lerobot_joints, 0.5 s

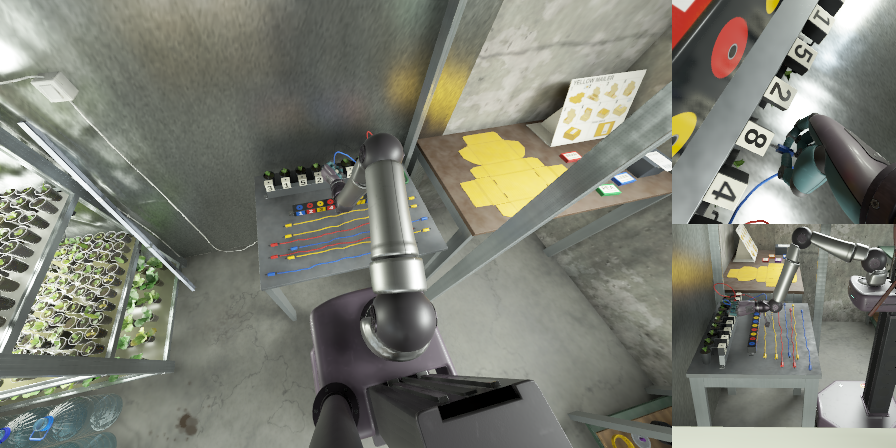R joints 9 76 11 85 -10 -65 -90, 753 -26 123, 83 -55 -12, 56 83 5, 0, tips 14 41 105, 18 62 108, 6 45 63, -10 43 55, -22 42 50. Torso joints 743. Base. Head -12 58. Camera 11 139 855, 52 -11 -85, -21 -98 0
{"j1.pos": 9.3, "j2.pos": 76.1, "j3.pos": 11.0, "j4.pos": 84.8, "j5.pos": -10.1, "j6.pos": -65.4, "j7.pos": -90.4, "grip.pos": 0, "thumb_x.pos": 14.2, "thumb_y.pos": 41.1, "thumb_z.pos": 105.0, "index_x.pos": 18.4, "index_y.pos": 61.6, "index_z.pos": 107.7, "middle_x.pos": 6.1, "middle_y.pos": 45.0, "middle_z.pos": 62.8, "ring_x.pos": -9.8, "ring_y.pos": 42.8, "ring_z.pos": 55.5, "little_x.pos": -21.8, "little_y.pos": 41.7, "little_z.pos": 50.5, "t1.pos": 743.5, "forward.pos": 0.0, "left.pos": 0.0, "turn_left.pos": 0.0, "pan.pos": -12.4, "tilt.pos": 58.0}

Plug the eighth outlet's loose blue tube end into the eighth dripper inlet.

{"j1.pos": 9.8, "j2.pos": 77.7, "j3.pos": 11.5, "j4.pos": 83.7, "j5.pos": -10.8, "j6.pos": -65.9, "j7.pos": -90.8, "grip.pos": 0, "thumb_x.pos": 21.5, "thumb_y.pos": 66.2, "thumb_z.pos": 85.4, "index_x.pos": 23.9, "index_y.pos": 35.9, "index_z.pos": 89.2, "middle_x.pos": 6.1, "middle_y.pos": 45.0, "middle_z.pos": 62.9, "ring_x.pos": -10.0, "ring_y.pos": 42.9, "ring_z.pos": 56.0, "little_x.pos": -21.3, "little_y.pos": 41.8, "little_z.pos": 51.0, "t1.pos": 742.9, "forward.pos": -0.1, "left.pos": 0.0, "turn_left.pos": 0.0, "pan.pos": -12.4, "tilt.pos": 58.0}
